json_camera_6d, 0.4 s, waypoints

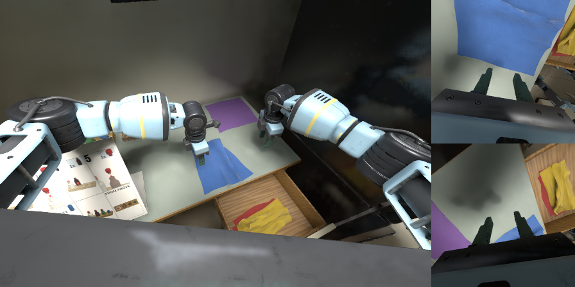R 206 -15 668, 0 64 77, 16 76 -63, 47. L -64 54 624, 1 65 76, 39 70 -60, 45. Base. Head 5 50. Camera 1406, 0 -64 -77
{"right": {"position": [0.206, -0.015, 0.668], "rotation": [0.987, -0.127, 0.102, 0.163, 0.761, -0.628], "gripper": 0.047}, "left": {"position": [-0.064, 0.054, 0.624], "rotation": [0.920, -0.304, 0.246, 0.391, 0.699, -0.598], "gripper": 0.045}, "base": [0.000, 0.000, 0.000], "head": [0.088, 0.872]}

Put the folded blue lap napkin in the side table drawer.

{"right": {"position": [0.195, -0.012, 0.669], "rotation": [0.945, 0.249, -0.213, -0.328, 0.728, -0.602], "gripper": 0.047}, "left": {"position": [-0.064, 0.056, 0.631], "rotation": [0.927, -0.292, 0.235, 0.375, 0.705, -0.603], "gripper": 0.045}, "base": [0.000, 0.000, 0.000], "head": [0.088, 0.872]}
